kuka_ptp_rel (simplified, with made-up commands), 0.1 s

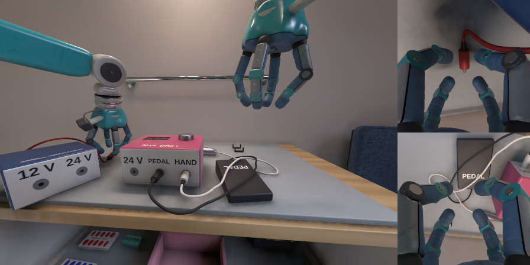R joints 118 68 -85 126 113 -82 44, 364 -182 178, 10 -1 -99, 81 59 7, 37, tips 0 -25 123, 25 0 123, 0 25 123, -25 0 124. L joints 96 35 -84 72 82 -82 2, 602 138 46, 24 15 -96, -55 84 -1, 36, tips 0 25 123, 25 0 123, 0 -25 123, -25 0 123. Torso joints 324. Base. Camera 169 -23 168, 95 -24 -19, -24 -97 0

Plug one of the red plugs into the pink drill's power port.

R: GRIP(36.9)
L: GRIP(36.7)
